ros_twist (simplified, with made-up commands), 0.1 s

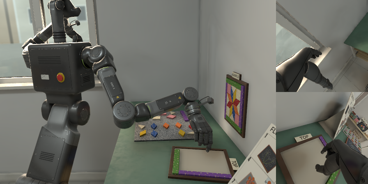R -27 -724 72, -1 0 -100, -77 -64 1, 26, tips 15 19 124, 15 75 126, 6 43 74, -10 40 66, -21 39 59. L 387 199 478, 0 0 -100, -100 0 0, 96, tips 15 12 123, 21 -106 124, 4 -106 125, -13 -107 122, -28 -104 102. Base. Camera -929 -822 527, 89 39 -23, 39 -92 -4

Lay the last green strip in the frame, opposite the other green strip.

right_twist: {linear: {x: 0.259, y: 0.038, z: 0.013}, angular: {x: -0.02, y: -0.02, z: 1.00}}
right_gripper: {position: 0.025}
right_thumb: {thumb_x: 0.000, thumb_y: 0.000, thumb_z: 0.000}
right_index: {index_x: 0.000, index_y: 0.000, index_z: 0.000}
right_middle: {middle_x: 0.000, middle_y: 0.000, middle_z: 0.000}
right_ring: {ring_x: 0.000, ring_y: 0.000, ring_z: 0.000}
right_little: {little_x: 0.000, little_y: 0.000, little_z: 0.000}
left_twist: {linear: {x: 0.000, y: 0.000, z: 0.000}, angular: {x: 0.00, y: 0.00, z: 0.00}}
left_gripper: {position: 0.096}
left_thumb: {thumb_x: 0.000, thumb_y: 0.000, thumb_z: 0.000}
left_index: {index_x: 0.000, index_y: 0.000, index_z: 0.000}
left_middle: {middle_x: 0.000, middle_y: 0.000, middle_z: 0.000}
left_ring: {ring_x: 0.000, ring_y: 0.000, ring_z: 0.000}
left_little: {little_x: 0.000, little_y: 0.000, little_z: 0.000}
cmd_vel: {linear: {x: 0.000, y: 0.000}, angular: {z: 0.00}}
